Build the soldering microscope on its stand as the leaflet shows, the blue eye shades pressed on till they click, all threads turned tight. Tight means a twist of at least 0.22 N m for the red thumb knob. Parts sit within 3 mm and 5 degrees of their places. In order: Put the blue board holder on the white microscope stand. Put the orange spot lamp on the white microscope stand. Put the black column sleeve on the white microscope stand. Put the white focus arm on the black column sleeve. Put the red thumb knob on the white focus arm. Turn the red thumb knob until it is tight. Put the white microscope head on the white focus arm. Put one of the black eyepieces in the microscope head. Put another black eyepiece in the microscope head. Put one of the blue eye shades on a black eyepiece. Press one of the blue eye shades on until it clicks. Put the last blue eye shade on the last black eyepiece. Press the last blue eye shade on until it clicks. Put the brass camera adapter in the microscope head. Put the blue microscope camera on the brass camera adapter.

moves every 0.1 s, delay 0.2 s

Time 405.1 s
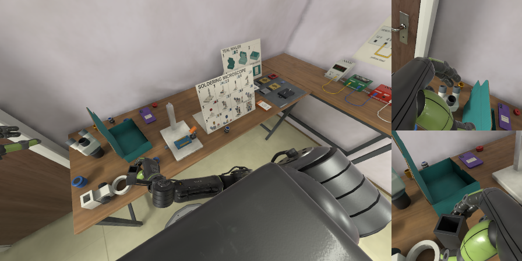C553 R437640301424564504505499600048t515512625i524576626m506575626r490541565l478540559e546627285 L387570296530557576593500464067t515495625i524412626m506412625r490460565l479461559e377551178 E471553

Rt500506500i500494500m500494500
Rt500506500i500494500m500494500
Rt500506500i500494500m500497500
Rt500501499i500494500m500499499
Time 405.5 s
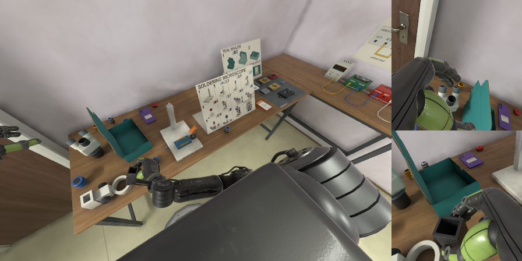C553 R437640301424564504505499600036t515518625i524570626m506568626r490541565l478540559e546627285 L387570296530557576593500464067t515495625i524412626m506412625r490460565l479461559e377551178 E471553

Rt500507499i499498499m500496498
Rt501514497i499496498m500493497r500500498l501500499
R501498500t502521496i499493498m500491497r500500497l501500497
R502488501t502520495i499491497m500490496e497498506
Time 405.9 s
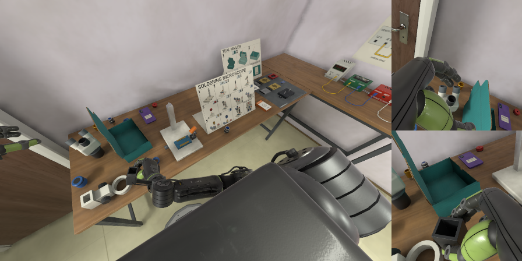C553 R437640301424564504505499600031t515519625i524564626m506566626r490541565l478540559e546627285 L387570296530557576593500464067t515495625i524412626m506412625r490460565l479461559e377551178 E471553

R504476506501499500500r500500497l500500498
R509470517501496500500r500500497l500500498
R513468528500493500500l500500498
R516467534500492500500r500500497l501501498e517482538
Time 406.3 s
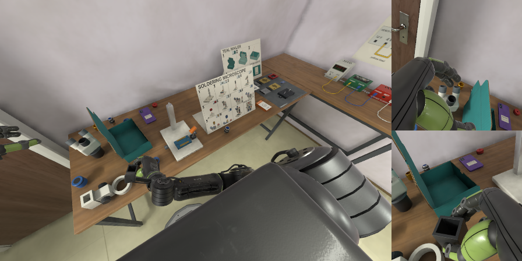C553 R437635302424565504504499600029t515521624i524565625m507565625r490541562l479540556e546626287 L387570296530557576593500464067t515495625i524412626m506412625r490460565l479461559e377551178 E471553

R517468537500492500500e520478541
R517468538500491500500r500501497l500501498
R517468537500491500500
R518467538500491500500
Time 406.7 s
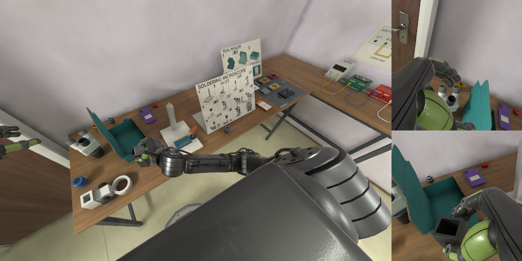C553 R443622316424565495493499600029t515521624i524565625m507565625r490541559l479540554e553619303 L387570296530557576593500464067t515495625i524412626m506412625r490460565l479461559e377551178 E471553

R518468538500491500500r499501499l500501499
R517468538500491500500e525463528
R517468538500491500500e524461525
R517468539500492500500
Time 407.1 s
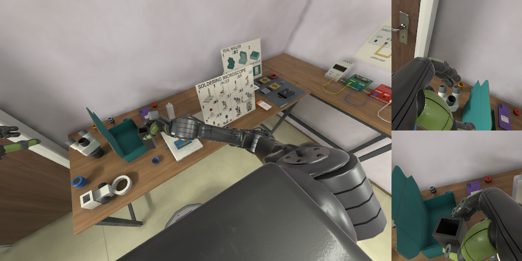C553 R450608333426565485479499598029t515521624i524565625m507565625r490542557l478541552e563605317 L387570296530557576593500464067t515495625i524412626m506412625r490460565l479461559e377551177 E471553

R517469538500492500500
R518468538500491501500
R518468538500491501500
R517468539500492500500
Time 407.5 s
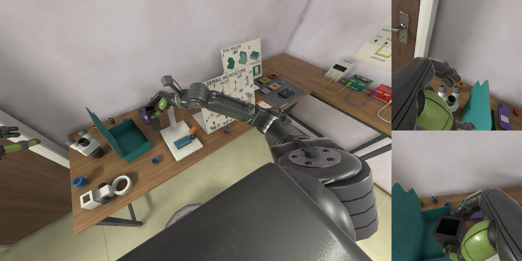C553 R457594349428565475467499594029t515521624i524565625m507565625r490542556l478542551e572589326 L387570296530557576593500464067t515495625i524412626m506412625r490460565l479461559e377551177 E471553

R516468538500492500500
R515474535500492500500
R514482531500493500500
R510497521500495500500
